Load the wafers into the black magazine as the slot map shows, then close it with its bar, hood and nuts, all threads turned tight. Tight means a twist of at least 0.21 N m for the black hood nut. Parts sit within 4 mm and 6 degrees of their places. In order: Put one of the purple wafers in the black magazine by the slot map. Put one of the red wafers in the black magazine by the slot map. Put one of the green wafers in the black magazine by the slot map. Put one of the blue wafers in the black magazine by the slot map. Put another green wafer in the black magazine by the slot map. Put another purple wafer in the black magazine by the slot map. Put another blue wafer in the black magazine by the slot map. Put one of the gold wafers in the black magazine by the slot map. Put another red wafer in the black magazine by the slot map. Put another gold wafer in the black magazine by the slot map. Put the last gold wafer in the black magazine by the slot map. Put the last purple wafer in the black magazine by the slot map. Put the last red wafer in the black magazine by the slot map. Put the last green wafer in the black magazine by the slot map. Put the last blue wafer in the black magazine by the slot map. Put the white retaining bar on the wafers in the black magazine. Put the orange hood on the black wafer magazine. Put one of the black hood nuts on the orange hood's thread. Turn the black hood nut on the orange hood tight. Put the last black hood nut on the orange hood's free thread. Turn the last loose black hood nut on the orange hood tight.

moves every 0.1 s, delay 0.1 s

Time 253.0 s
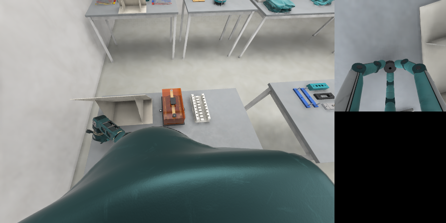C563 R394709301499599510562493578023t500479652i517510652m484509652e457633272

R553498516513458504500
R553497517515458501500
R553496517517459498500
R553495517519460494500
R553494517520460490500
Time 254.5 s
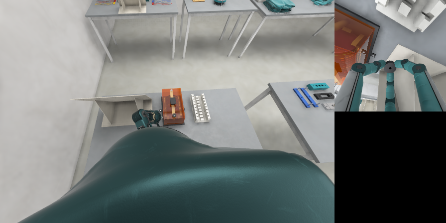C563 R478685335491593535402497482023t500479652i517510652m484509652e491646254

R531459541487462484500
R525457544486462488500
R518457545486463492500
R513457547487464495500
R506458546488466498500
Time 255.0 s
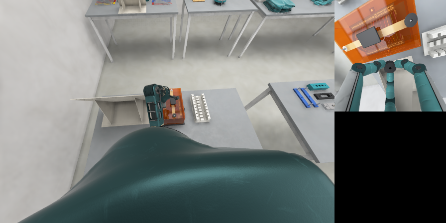C563 R491666354497600509432505427023t500479652i517510652m484509652e490640278

R500461544490470500500
R497469535493478501500
R496479524496486501500
R497490511498493501500
hold
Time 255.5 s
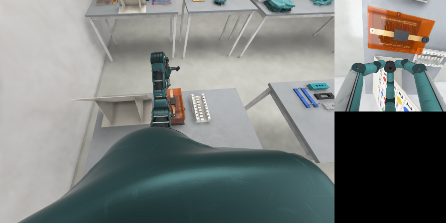C563 R491648374498600490473490404023t500479652i517510652m484509652e491621305

R500499499
hold
B501500499
B510500490
B525499475
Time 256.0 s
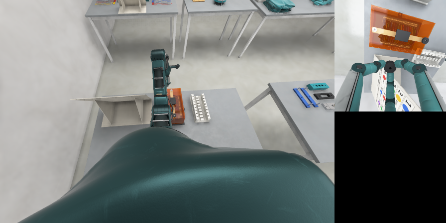C563 R491647375497599490475490404023t500479652i517510652m484509652e492620308

R500502503 B538499462
R500504507 B541499459
B535499465
B521500479
hold
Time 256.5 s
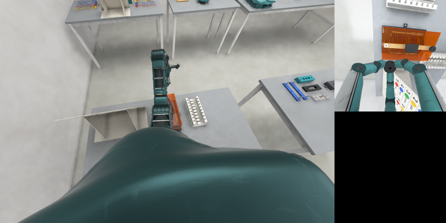C563 R491648374497599490475489404023t500479652i517510652m484509652e492620304

R501494490
hold
hold
hold
hold
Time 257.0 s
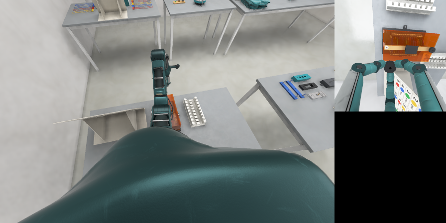C563 R491646376497600491475490404023t500479652i517510652m484509652e491620309

hold
hold
hold
R500501498
R499516501500499500500
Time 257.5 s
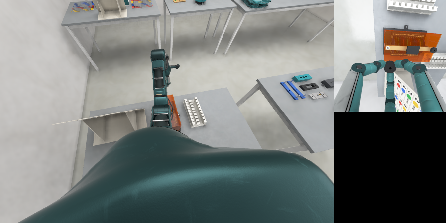C563 R491647375497600490475490404023t500479652i517510652m484509652e491621307

R499531501
R500545498500498500500
R500551497501497500500
R500544496
R500532497501499500500
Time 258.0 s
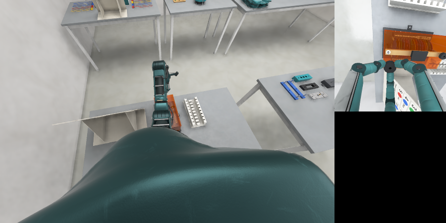C563 R491664374498599490478490403023t500479652i517510652m484509652e492626300

R500517499
hold
hold
hold
R499510500
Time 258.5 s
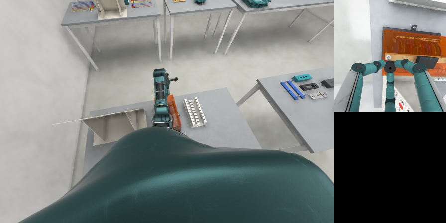C563 R491673374498600491479491403023t500479652i517510652m484509652e492628297

R499519501
R499517501
R500509501
R500505501
R500504500i486491492m514493493
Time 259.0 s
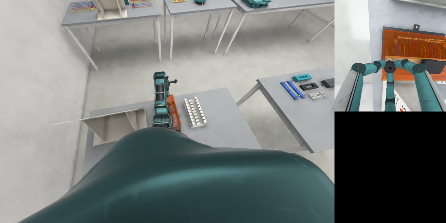C563 R491680374498600491479491403023t500479652i517510652m484509652e492629297

R500503500
hold
R500500500
hold
hold
R500502500
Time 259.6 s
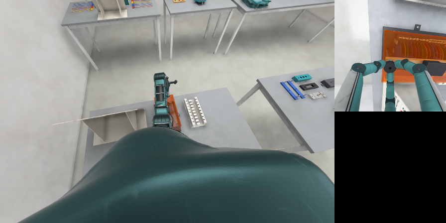C563 R491681374498600491479491403023t500479652i517510652m484509652e492629297

R500504500
hold
R500501500500502500500
R500500500499510500500
R501500500499522501500
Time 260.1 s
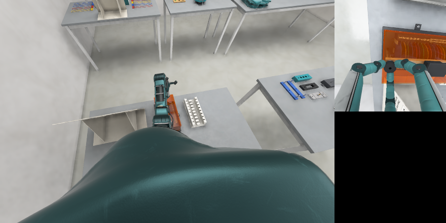C563 R491682374497600491476491403023t500479652i517510652m484509652e492629297

R501500500498536501500
R501500500498546501500
R501500500498551501500
R501500500498552502500
R501500499498552502500
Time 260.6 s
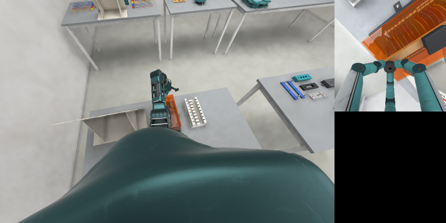C563 R491682374487599494412486455023t500479652i517510652m484509652e489622304

R501499499499552502500
R501499499499551502500
R501499499499551502500
R500499499500552501500
R500499499500552500500
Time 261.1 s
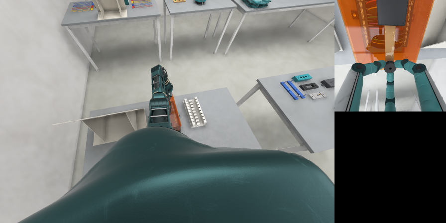C563 R491682374484599507409483538023t500479651i517510652m484510653e489614311

R500499499500552500500t500509497i486491492m515493492
R499499499500552501500i486491492m515493492
R499499499500551501500i486491492m515493492
R499499499500551500500i486491492m515493492
R499499499500552500500i486491492m515493492
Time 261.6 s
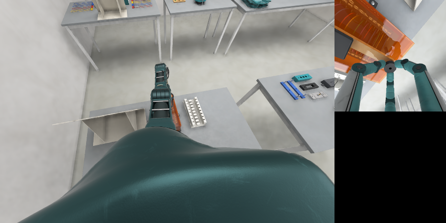C563 R491682374499599517489483598023t500479652i517510652m484510653e492605318

R499499499501552500500i486491492m515493492
R499499500501552500500i486491492m515493492
R499499500501552501500i486491492m515493492
R499499500501553501500i486491492m515493492
R499499500501552500500i486491492m515493492
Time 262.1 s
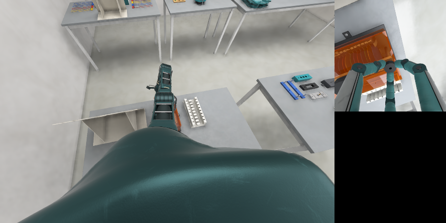C563 R491682374513598511574483565023t500479652i517510652m484509653e495611314

R499499501501552500500i486491492m515493492
R499499501501552500500i486491492m515493492
R500499501501552500500i486491492m515493492
R500499501501551500500i485491492m515493492
R500499501500552499500i486491492m515494492
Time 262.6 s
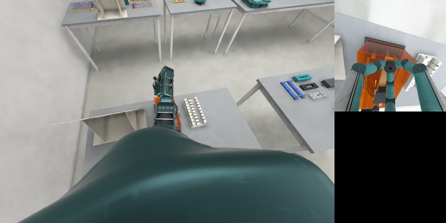C563 R491682374517598495595483476023t500479652i517510652m484509653e496620306

R500499501500552499500i486491492m515494492
R500499500501552499500i486491492m515494492
R500498500501550499500i486491492m515494492
R500499500500541500500i486491492m515494492
R500499500500529500500i486491492m515494492
